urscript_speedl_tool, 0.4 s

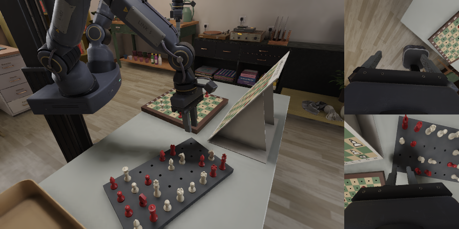R 54 356 479, 14 99 -10, -61 0 -79, 27. L 31 179 1185, 0 100 0, -2 0 -100, 110. Base. Camera 468, -1 55 84, 100 2 0

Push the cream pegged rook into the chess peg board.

speedl(in_tool([0.170, 0.160, 0.019, 0.00, 0.01, 0.00]), a=5) # right
rq_move(192) # right
speedl(in_tool([0.000, 0.000, 0.000, 0.00, 0.00, 0.00]), a=5) # left
rq_move(0) # left
set_base([0.000, 0.000, 0.000])
